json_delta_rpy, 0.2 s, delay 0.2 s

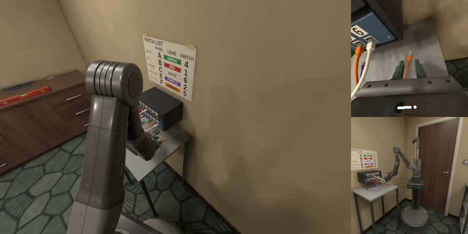R 157 -517 57, -9 -73 -68, -89 36 -28, 28. Base. Head -67 42. Camera -138 -80 718, 29 -69 -67, -92 -38 0

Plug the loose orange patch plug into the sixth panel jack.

{"arm": {"position": {"x": -1.0, "y": -12.7, "z": -10.9}, "rotation": {"roll": 0.0, "pitch": 0.0, "yaw": -1.0}}}
